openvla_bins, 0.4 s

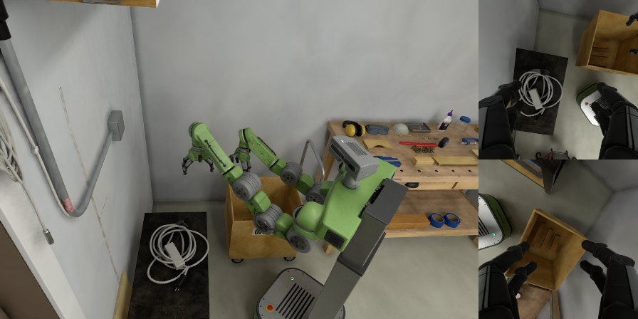R 2 45 1843, -14 68 72, -59 -64 49, 80, tips 18 -51 147, 18 44 147, -18 44 147, -18 -44 147. L -202 42 1535, -13 64 76, 96 -10 25, 116, tips 18 67 147, 18 -65 148, -18 -65 148, -18 65 148. Camera 1499, 9 -77 -64

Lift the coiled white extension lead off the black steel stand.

109 160 114 157 69 62 116 128 137 128 128 124 128 128 124 128 128 132 128 128 128 128 128 128 128 243 128 128 128 128 128 128 128 128 128 128 128 128
